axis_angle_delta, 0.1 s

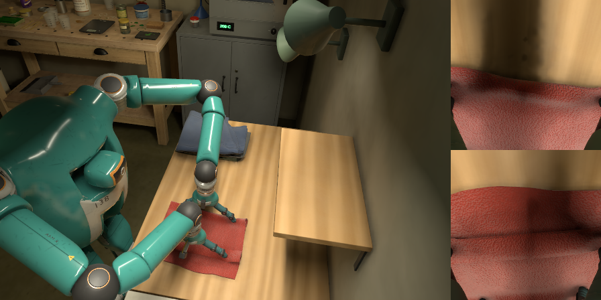R 397 31 806, -3 14 -99, -99 -11 2, 126, tips 0 -103 125, 12 103 128, -12 103 128. L 378 165 802, -2 -2 -100, 98 18 -2, 126, tips 0 103 125, 12 -101 129, -12 -102 129. Base. Camera 682 -506 1783, -25 71 -66, 93 35 3

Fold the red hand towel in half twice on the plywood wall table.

right position: 0.1 -1.0 -0.3; rotation: 0.00 0.00 -1.00 0.5; thumb: 0.0 0.0 0.0; index: 0.0 -0.2 0.1; middle: 0.0 0.0 0.1
left position: -0.1 0.1 -0.5; rotation: 0.09 0.97 0.22 0.7; thumb: 0.0 -0.3 0.3; index: 0.0 -0.1 -0.2; middle: 0.0 -0.2 -0.2
base: 0.0 0.0 0.0
